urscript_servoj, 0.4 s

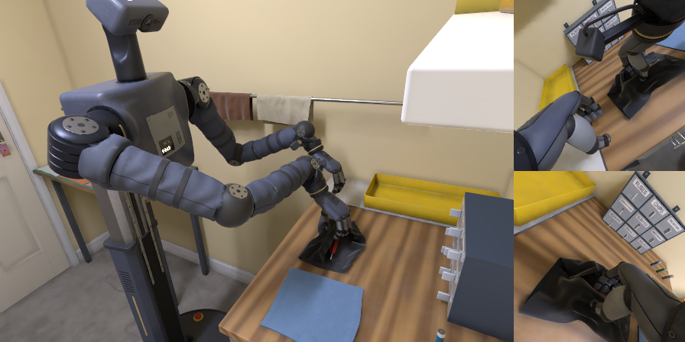R joints 62 -9 -87 63 30 -82 89, 548 133 174, -9 2 -100, 97 -21 -10, 20, tips 15 31 124, 21 65 125, 4 67 125, -12 63 122, -28 65 109. L joints 9 30 3 108 44 -80 -7, 506 299 218, -3 -10 -99, -95 31 0, 36, tips 15 -21 124, 21 -72 126, 4 -72 125, -13 -73 122, -28 -75 109. Torso joints 830. Base. Camera 608 -654 768, -32 84 -44, 95 31 -8
servoj([1.0834, -0.1590, -1.5220, 1.1044, 0.5302, -1.4372, 1.5534]) # right
rq_move(201) # right
set_thumb([0.015, 0.031, 0.124]) # right
set_index([0.021, 0.065, 0.125]) # right
set_middle([0.004, 0.067, 0.125]) # right
set_ring([-0.012, 0.063, 0.122]) # right
set_little([-0.028, 0.065, 0.109]) # right
servoj([0.1486, 0.5261, 0.0477, 1.8916, 0.7695, -1.3948, -0.1189]) # left
rq_move(159) # left
set_thumb([0.015, -0.021, 0.124]) # left
set_index([0.021, -0.072, 0.126]) # left
set_middle([0.004, -0.072, 0.125]) # left
set_ring([-0.013, -0.073, 0.122]) # left
set_little([-0.028, -0.075, 0.109]) # left
set_torso([0.830])
set_base([0.000, 0.000, 0.0000])

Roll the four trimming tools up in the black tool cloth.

servoj([1.0943, -0.1665, -1.4806, 1.0605, 0.5927, -1.4331, 1.4902]) # right
rq_move(235) # right
set_thumb([0.016, 0.038, 0.121]) # right
set_index([0.021, 0.059, 0.124]) # right
set_middle([0.004, 0.063, 0.124]) # right
set_ring([-0.012, 0.060, 0.122]) # right
set_little([-0.028, 0.062, 0.109]) # right
rq_move(160) # left
set_thumb([0.015, -0.022, 0.125]) # left
set_middle([0.004, -0.073, 0.125]) # left
